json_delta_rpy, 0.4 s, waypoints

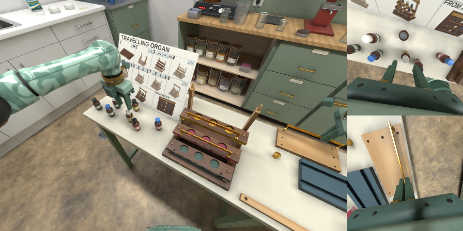R 445 -576 65, 0 0 -100, 86 -51 0, 3. L 576 204 109, 0 0 -100, -48 -88 0, 42. Base. Head 0 50. Camera 173 0 519, 64 0 -77, 0 -100 0

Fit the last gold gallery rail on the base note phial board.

{"right": {"position": {"x": -101.5, "y": 107.1, "z": 66.6}, "rotation": {"roll": 0.2, "pitch": 0.1, "yaw": 0.0}, "grip": 0.00}, "left": {"position": {"x": -0.5, "y": -0.1, "z": 0.4}}, "base": {"forward": -0.1, "left": -0.1, "turn_left": 0.0}}
